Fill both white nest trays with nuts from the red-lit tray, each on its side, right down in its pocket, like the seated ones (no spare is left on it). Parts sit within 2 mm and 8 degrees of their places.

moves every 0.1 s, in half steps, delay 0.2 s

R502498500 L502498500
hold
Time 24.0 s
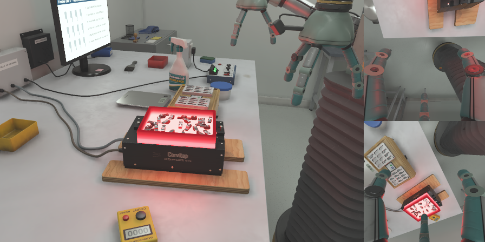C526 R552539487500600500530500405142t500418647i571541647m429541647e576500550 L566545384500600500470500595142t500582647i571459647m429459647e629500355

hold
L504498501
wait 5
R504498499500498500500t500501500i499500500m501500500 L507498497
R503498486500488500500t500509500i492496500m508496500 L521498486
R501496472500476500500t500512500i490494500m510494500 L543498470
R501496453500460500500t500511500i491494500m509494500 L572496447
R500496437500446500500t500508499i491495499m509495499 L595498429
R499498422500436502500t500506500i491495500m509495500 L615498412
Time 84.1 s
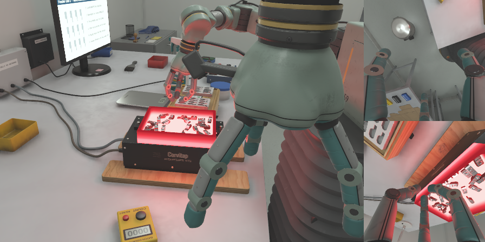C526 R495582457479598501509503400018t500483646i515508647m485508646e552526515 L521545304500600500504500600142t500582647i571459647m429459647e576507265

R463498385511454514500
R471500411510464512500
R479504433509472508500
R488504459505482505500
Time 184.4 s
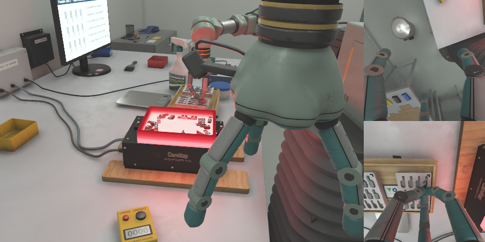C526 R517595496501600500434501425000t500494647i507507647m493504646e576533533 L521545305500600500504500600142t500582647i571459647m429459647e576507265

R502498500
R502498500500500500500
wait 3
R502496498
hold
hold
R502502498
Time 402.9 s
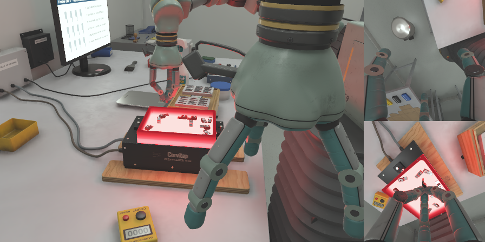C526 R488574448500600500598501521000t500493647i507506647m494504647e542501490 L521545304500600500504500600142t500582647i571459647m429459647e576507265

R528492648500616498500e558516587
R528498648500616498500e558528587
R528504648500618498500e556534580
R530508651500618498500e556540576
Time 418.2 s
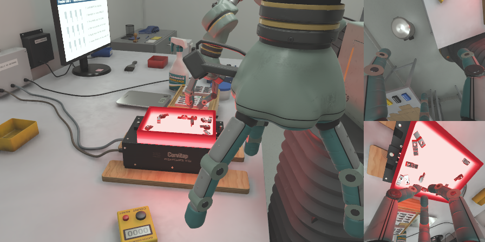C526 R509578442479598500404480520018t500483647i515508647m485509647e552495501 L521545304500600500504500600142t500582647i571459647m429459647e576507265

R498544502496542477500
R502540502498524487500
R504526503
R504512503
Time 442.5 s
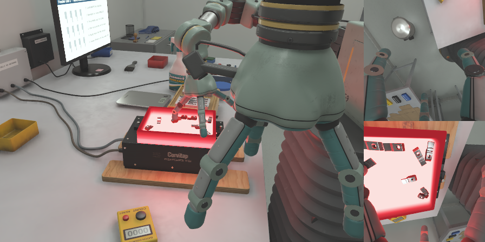C526 R517589428520597486579476444142t500391627i596556628m407554631e540515495 L521545304500600500504500600142t500582647i571459647m429459647e576507265

R495418505506512503500
R486400511511526506500e521428488
R470392517520548514500
R457400524528570522500
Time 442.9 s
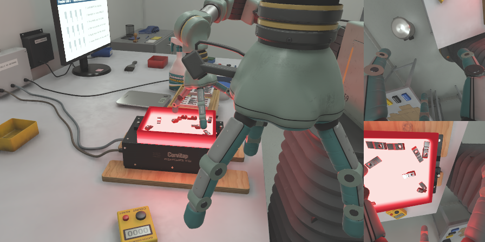C526 R517582428520597486578476442142t500391627i596556628m407554631e541511495 L521545304500600500505500600142t500582647i571459647m429459647e576507265

R448426528531586530500
R443458532530592536500
R441500531525596540500
R441534531520592543500
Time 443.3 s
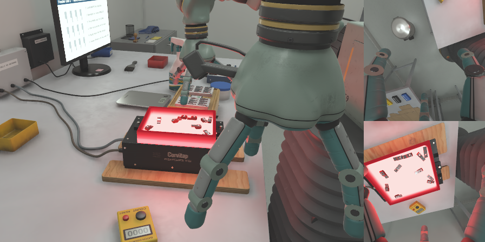C526 R510566431506600495555492417142t500391627i596556628m407554631e545498492 L521545304500600500504500600142t500582647i571459647m429459647e576507265

R452564527513578537500
R464580519508558530500
R479578514504536521500
R490564508502520513500
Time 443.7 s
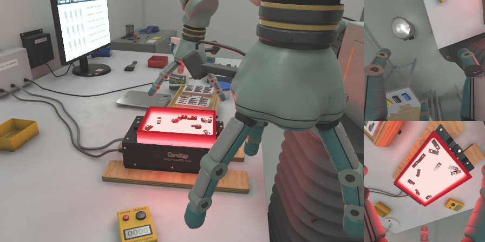C526 R500569436486598510507511401142t500391627i596556628m407554631e545495489 L521545304500600500504500600142t500582647i571459647m429459647e576507265

R497542504
R502524502
R502512500
hold
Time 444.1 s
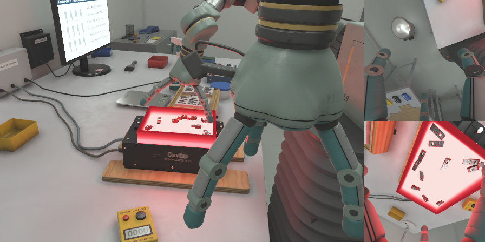C526 R496581438479597515490513401142t500391627i596556628m407554631e541501488 L521545304500600500505500600142t500582647i571459647m429459647e576507265

hold
hold
hold
R503514505
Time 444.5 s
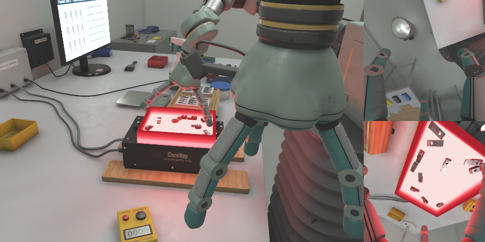C526 R496583438479597515489513401142t500391627i596556628m407554631e541502488 L521545304500600500504500600142t500582647i571459647m429459647e576507265

R503528507
R503534507
R503528505
R504520503
R502512502
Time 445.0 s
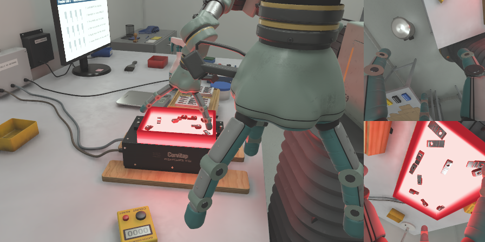C526 R496586438479597515489513401142t500391627i596556628m407554631e540504488 L521545304500600500504500600142t500582647i571459647m429459647e576507265

hold
hold
R499502504i499499501
R497502506
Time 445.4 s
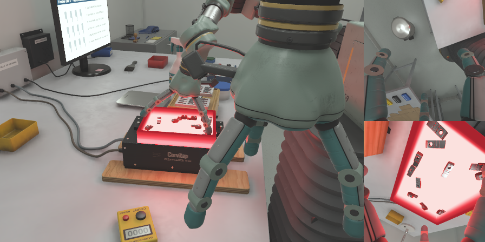C526 R496589439479597515490513401142t500391627i596556628m407554631e539506488 L521545304500600500505500600142t500582647i571459647m429459647e576507265

R487500514
R476500520
R468500526
R466500528
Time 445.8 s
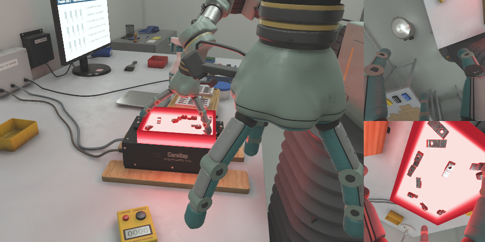C526 R496589439480597514490512401142t500391627i596556628m407554631e539507489 L521545304500600500504500600142t500582647i571459647m429459647e576507265

R475500522i498499501
R487498514
R496492507
R499480504
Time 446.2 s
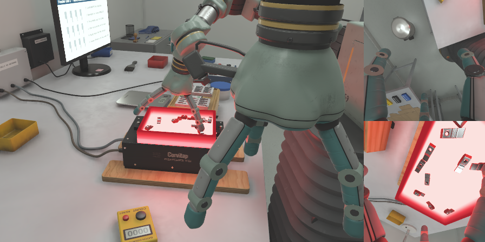C526 R491589443480597514490512401142t500391627i596555628m407554631e539508490 L521545304500600500504500600142t500582647i571459647m429459647e576507265

R500464502
R502446502502498500500i502501498
R504424501503494496500i503502498
R506404499504488489500
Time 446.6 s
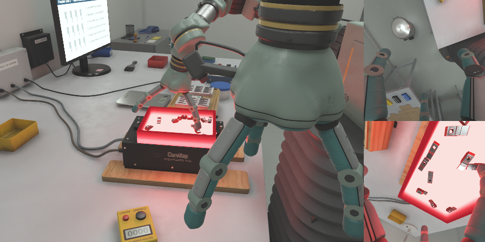C526 R490587443479597515490513401142t500391627i592553631m407554631e540506490 L521545304500600500505500600142t500582647i571459647m429459647e576507265

R509394498509472473500i502501498
R511400494512456458500
R514448489511442445500
R517504487508438440500
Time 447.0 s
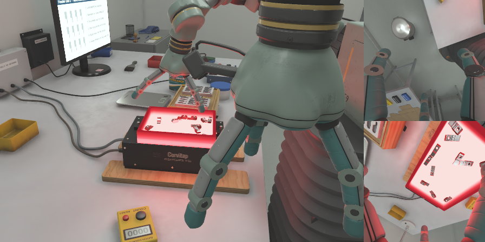C526 R490573443484597516497516401142t500391627i595555629m407554631e543498488 L521545304500600500504500600142t500582647i571459647m429459647e576507265

R514552491504448450500
R511576496503462466500
R508574500500478482500
R508560502
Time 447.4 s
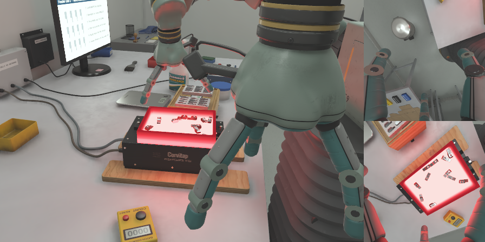C526 R493570441508598520533516407142t500391627i594554630m407554631e539497477 L521545304500600500504500600142t500582647i571459647m429459647e576507265

R506540501501496496500
R504522501
R502510500
hold
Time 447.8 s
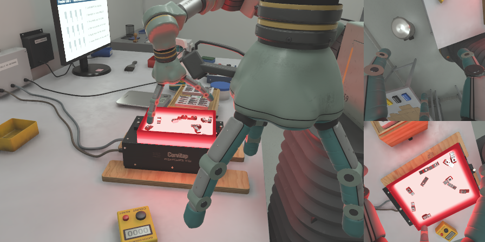C526 R494581441515597521543513410142t500391627i594554630m407554631e536503475 L521545304500600500505500600142t500582647i571459647m429459647e576507265

R502500502
hold
hold
R502512502
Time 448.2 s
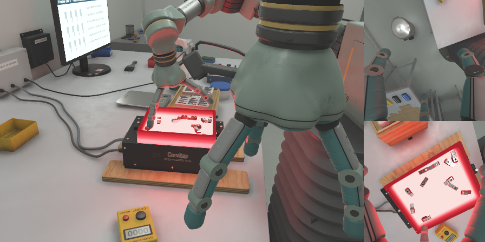C526 R494582441515596522543513411142t500391627i594554630m407554631e535504474 L521545304500600500504500600142t500582647i571459647m429459647e576507265

R502526500
R502532500
R502528500
R502520500
R504512503
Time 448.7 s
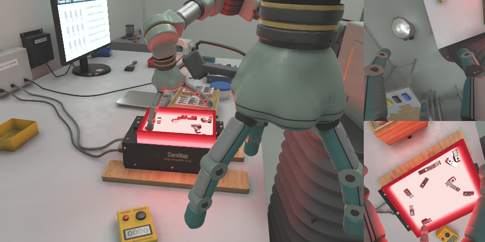C526 R494586441515596521543513411142t500391627i594554630m407554631e534507474 L521545304500600500504500600142t500582647i571459647m429459647e576507265

R504506503
Rm497502498
R505502505m497502497
R507500507m497502498
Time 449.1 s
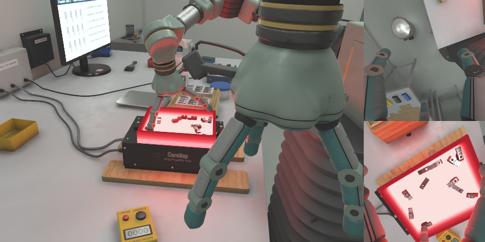C526 R494588441515597521543513410142t500391627i594554630m407554630e534508475 L521545304500600500505500600142t500582647i571459647m429459647e576507265

R513500517
R521498527
R526498536500500500500m501500500
R529498540m503499502
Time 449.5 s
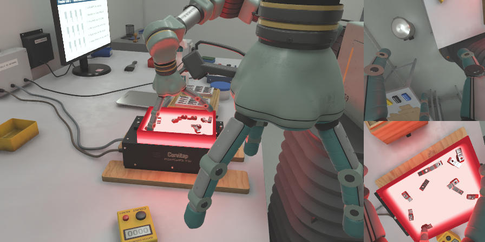C526 R494589442515597521543513410142t500391627i594554630m402556627e534508476 L521545304500600500504500600142t500582647i571459647m429459647e576507265

R529498540m502499501
R529498540m500500499
R527498540m498501497
R528498536
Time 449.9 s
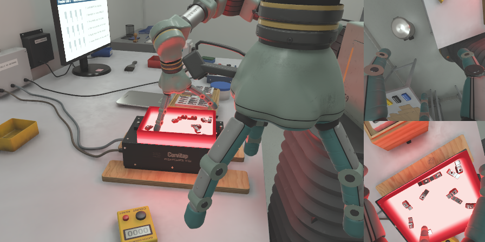C526 R498589447515597521543513410142t500391627i594554630m406555631e537507482 L521545304500600500504500600142t500582647i571459647m429459647e576507265

R519498526m497501496
R513496515
R507488507
R504478503
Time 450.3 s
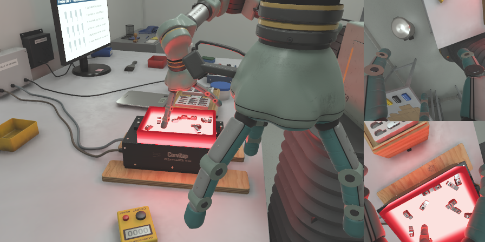C526 R502589453515597521543513410142t500391627i594554630m408554633e539506488 L521545304500600500505500600142t500582647i571459647m429459647e576507265

R502460500
R503440496498502502500e512464492
R505414485493508505500
R509394467486518509500
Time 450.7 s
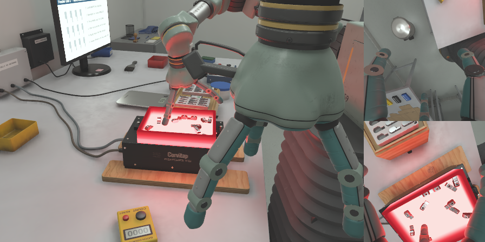C526 R503586453515597521543513411142t500391627i594554630m408553633e540504489 L521545304500600500504500600142t500582647i571459647m429459647e576507265

R515394436473534515500
R520410406462550519500
R523456384451560519500
R522504378446564516500
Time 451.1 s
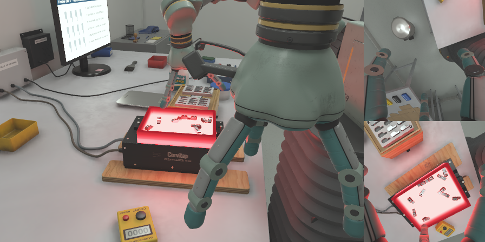C526 R503571448512598513534509406142t500391627i594554630m408553633e545496490 L521545304500600500504500600142t500582647i571459647m429459647e576507265

R520550398451554511500
R515576423462540505500
R511578453475524503500
R507568475485514501500e485550505
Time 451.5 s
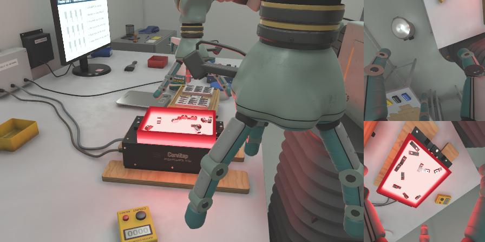C526 R506569429501599485502485401142t500391627i594554630m408553633e545502495 L521545304500600500504500600142t500582647i571459647m429459647e576507265

R506546491
R505530497
hold
hold
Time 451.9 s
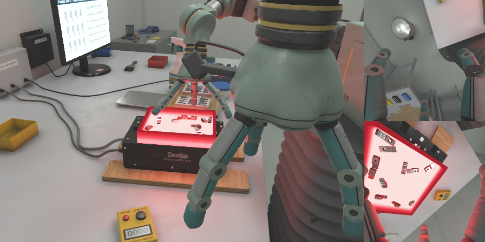C526 R507580422498597475491475404142t500391627i594554630m408553633e543511498 L521545304500600500505500600142t500582647i571459647m429459647e576507265

R502500502
hold
hold
R504516503
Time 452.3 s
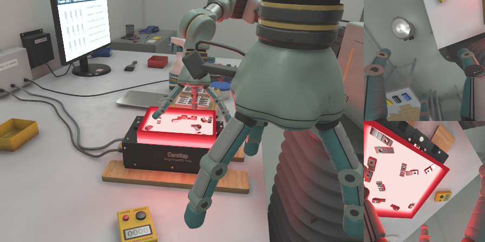C526 R507582422498597474491474404142t500391627i594554630m408553633e542512498 L521545304500600500504500600142t500582647i571459647m429459647e576507265

R504532503
R504540503
R503532505
R502522502
R504512503
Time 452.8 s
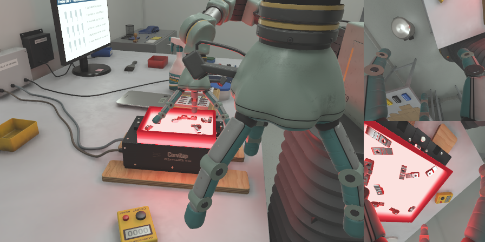C526 R507586422498597474491474404142t500391627i594554630m408553633e542514498 L521545304500600500504500600142t500582647i571459647m429459647e576507265

hold
hold
R502502498
R501502496
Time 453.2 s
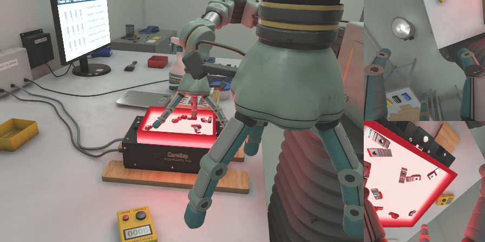C526 R507589422498597475491475404142t500391627i594554630m408553633e541516498 L521545304500600500505500600142t500582647i571459647m429459647e576507265

R500502488
R500500480
R499500473
R499500471
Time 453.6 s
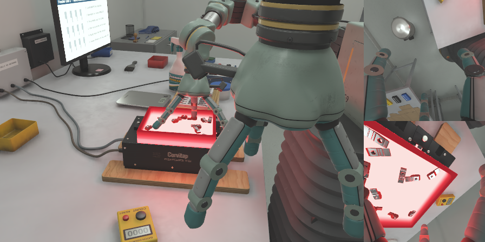C526 R507589422498597475491475404142t500391627i594554630m408553633e541515497 L521545304500600500504500600142t500582647i571459647m429459647e576507265

R500500480
R502498488
R503490496
R502480500
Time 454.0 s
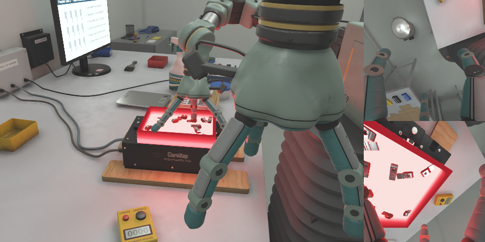C526 R507589417498597476491475403142t500391627i594554630m408553633e539515493 L521545304500600500505500600142t500582647i571459647m429459647e576507265

R502464502
R500444502500500502500
R495420505503498505500
R487400512509494508500
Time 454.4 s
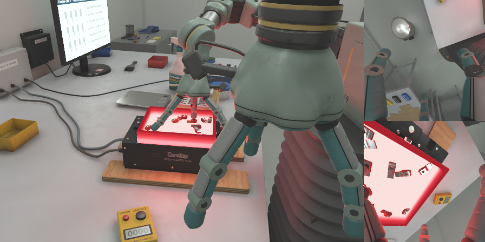C526 R506587417498597475491475404142t500391627i594554630m408553633e539514493 L521545304500600500504500600142t500582647i571459647m429459647e576507265

R471388523519486516500
R454396536532480523500
R437444549545474529500
R430502554551470532500
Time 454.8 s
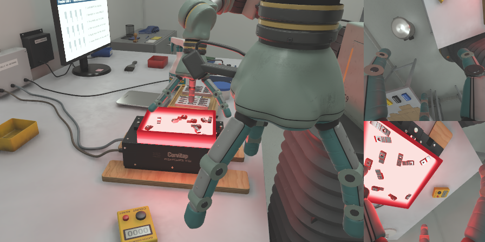C526 R504573418494598479495478402142t500391627i594554630m408553633e542505492 L521545304500600500505500600142t500582647i571459647m429459647e576507265

R442552546544476527500
R459576533531482518500
R478576520518490510500e477524473
R492562511e481524482
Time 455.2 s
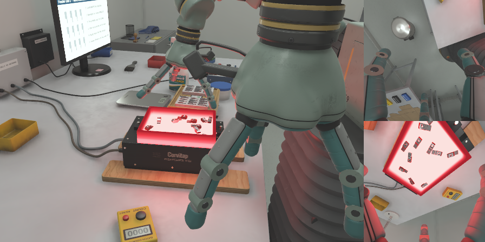C526 R493570426480598502511504401142t500391627i594554630m408553633e542497484 L521545304500600500504500600142t500582647i571459647m429459647e576507265

R499542506e486520489
R504524503502500502500
hold
R502504502
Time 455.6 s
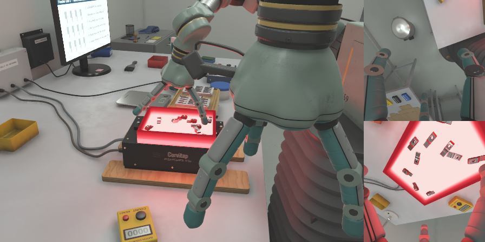C526 R490581429476597509516512402142t500391627i594554630m408553633e539500481 L521545304500600500505500600142t500582647i571459647m429459647e576507265

hold
hold
hold
R506512501
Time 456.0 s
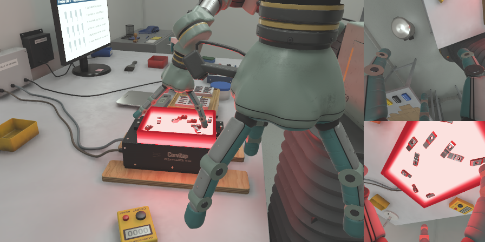C526 R490582429476597509515513402142t500391627i594554630m408553633e539501481 L521545304500600500504500600142t500582647i571459647m429459647e576507265

R508528500
R508534502
R506528501
R504520501
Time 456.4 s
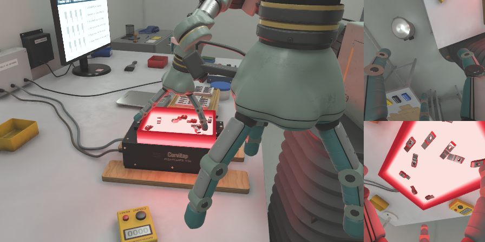C526 R491585429476597509515513402142t500391627i594554630m408553633e538502481 L521545304500600500504500600142t500582647i571459647m429459647e576507265

R504512501
hold
R502502502
R499502504i502502498
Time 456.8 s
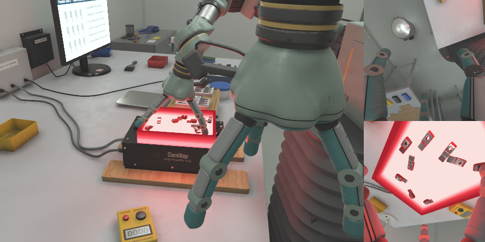C526 R491588429476597509515513402142t500391627i594554630m408553633e537505481 L521545304500600500505500600142t500582647i571459647m429459647e576507265

R495502505i503502498
R484500509i503502498
R473500513i501501499
R464498515
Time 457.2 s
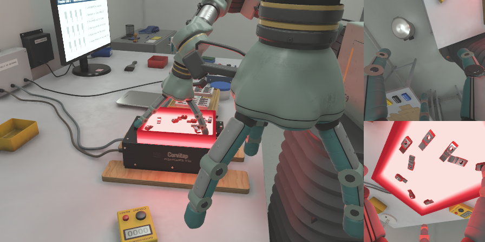C526 R490589429476597509515513402142t500391627i597556627m408553633e537505481 L521545304500600500504500600142t500582647i571459647m429459647e576507265

R460498517
R458498518i498499502
R458498518i497498502
R458498518i497498503
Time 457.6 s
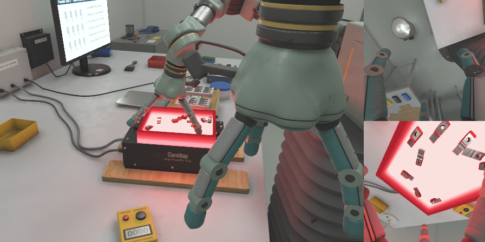C526 R484589431476597509515513402142t500391627i598557626m408553633e536506481 L521545304500600500504500600142t500582647i571459647m429459647e576507265

R462498517i497498503
R473500513
R486498508
R495490503
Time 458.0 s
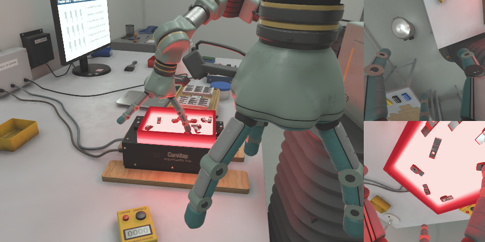C526 R478589434476597509515513402142t500391627i596556628m408553633e535508480 L521545304500600500505500600142t500582647i571459647m429459647e576507265

R500478502i498498502
R502460502
R504442501i500499500
R504418501i501501499
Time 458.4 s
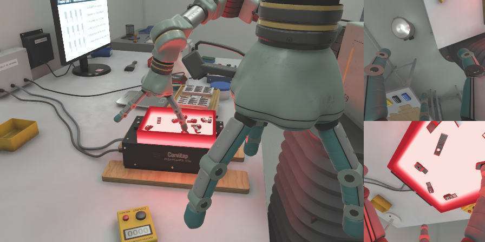C526 R476587434476597509515513402142t500391627i595555629m408553633e535508480 L521545304500600500505500600142t500582647i571459647m429459647e576507265

R504398501
R502398502
R502420502
R502478502
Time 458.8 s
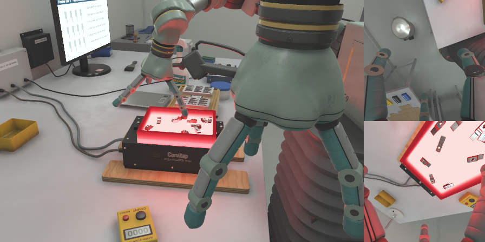C526 R476574434476597509515513402142t500391627i595555629m408553633e538502480 L521545304500600500505500600142t500582647i571459647m429459647e576507265

R502534502
R502564502
R502562502
R504544503
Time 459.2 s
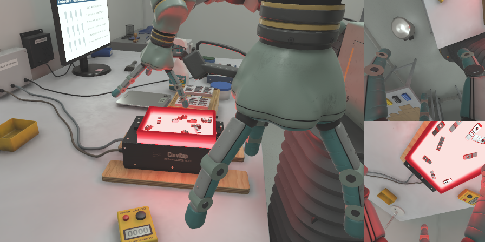C526 R476572434476597509515513402142t500391627i596555629m408553633e539499479 L521545304500600500504500600142t500582647i571459647m429459647e576507265

R504524501
R504512501
hold
hold
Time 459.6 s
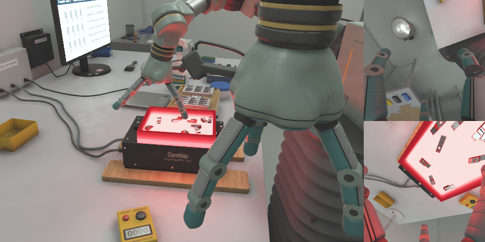C526 R476579434476597509515513402142t500391627i596555629m408553633e537503480 L521545304500600500505500600142t500582647i571459647m429459647e576507265

R502498502
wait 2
Rt500501501i499499501m497502496
Rt500507507i493496507m501500500
Rt500516513i485491513m512494508
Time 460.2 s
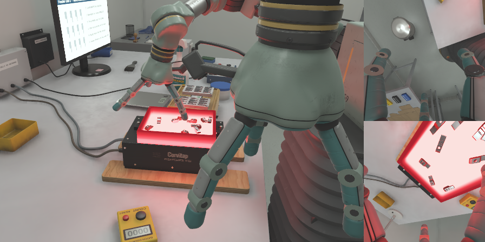C526 R476580434476597509515513402142t500391627i596555629m408553633e537504480 L521545304500600500504500600142t500582647i571459647m429459647e576507265

Rt500520515i480489515m515492510
Rt500520512i481489512m513492508
Rt500513508m506496503
Rt500507504
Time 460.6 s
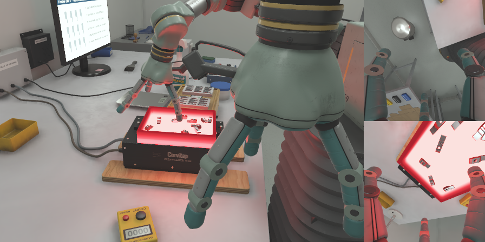C526 R476579434476597509515513402142t500408641i580546642m423545644e537504480 L521545304500600500504500600142t500582647i571459647m429459647e576507265

Rt500504502m497501498
Rt500501501m496502497
R504496503t500508500i491495501m507496498
R504492503t500511500i488493501m510495498
